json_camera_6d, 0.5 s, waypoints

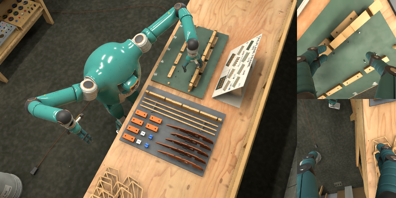R -386 197 1549, 11 46 88, 83 45 -33, 126, tips 0 -75 146, 12 74 147, -12 74 147. L 293 -209 1848, 12 49 86, -93 36 -7, 87, tips 0 53 146, 12 -51 146, -12 -51 146. Base. Camera 1681, -6 -45 -89
{"right": {"position": [-0.386, 0.197, 1.549], "rotation": [0.546, -0.768, 0.336, 0.831, 0.445, -0.333], "gripper": 0.126, "thumb": [0.000, -0.075, 0.146], "index": [0.012, 0.074, 0.147], "middle": [-0.012, 0.074, 0.147]}, "left": {"position": [0.293, -0.209, 1.848], "rotation": [0.345, 0.792, -0.504, -0.930, 0.360, -0.072], "gripper": 0.087, "thumb": [0.000, 0.053, 0.146], "index": [0.012, -0.051, 0.146], "middle": [-0.012, -0.051, 0.146]}, "base": [0.000, 0.000, 0.000]}

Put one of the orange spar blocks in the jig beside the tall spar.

{"right": {"position": [-0.386, 0.197, 1.549], "rotation": [0.546, -0.768, 0.335, 0.831, 0.445, -0.333], "gripper": 0.126, "thumb": [0.000, -0.075, 0.146], "index": [0.012, 0.074, 0.147], "middle": [-0.012, 0.074, 0.147]}, "left": {"position": [0.228, -0.131, 1.813], "rotation": [0.805, 0.434, -0.405, -0.568, 0.760, -0.314], "gripper": 0.087, "thumb": [0.000, 0.053, 0.145], "index": [0.012, -0.051, 0.146], "middle": [-0.012, -0.051, 0.146]}, "base": [0.000, 0.000, 0.000]}
